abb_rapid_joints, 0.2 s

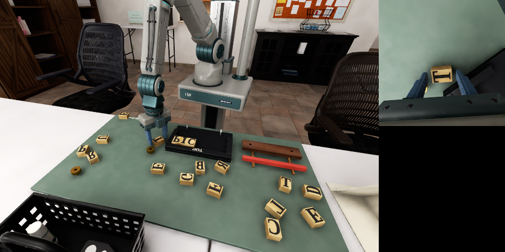R joints 15 39 8 120 -13 22 -60, 485 -62 41, 0 0 -100, -89 45 0, 58. Torso joints 495. Base. Camera 927 263 476, -75 -32 -57, -40 92 1
MoveAbsJ [14.8,39.2,7.7,120.0,-13.0,21.6,-60.2], vmax, fine, tool0;
g_MoveTo 57.9;
Set_torso [494.6];
Set_base [0.0,0.0,0.0];

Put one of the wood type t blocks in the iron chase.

MoveAbsJ [14.6,39.3,7.6,120.0,-13.0,21.5,-60.1], vmax, fine, tool0;
g_MoveTo 17.9;
